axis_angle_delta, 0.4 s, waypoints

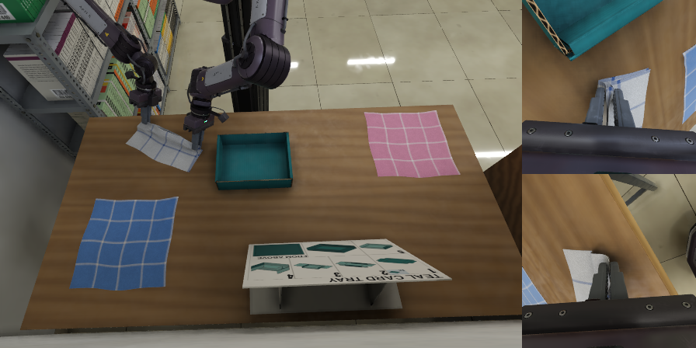R 380 -152 26, 50 -1 -87, -87 1 -50, 3. L 379 87 26, 51 1 -86, 86 -1 51, 12. Base. Camera 748 585 871, -40 -25 -88, -50 87 -2

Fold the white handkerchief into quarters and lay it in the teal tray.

right position: -3.3 0.1 1.3; rotation: 0.05 1.00 -0.01 2.3; gripper: 2.0
left position: -3.3 -0.1 1.4; rotation: -0.05 1.00 0.01 2.7; gripper: 2.0
base: 0.0 0.0 0.0
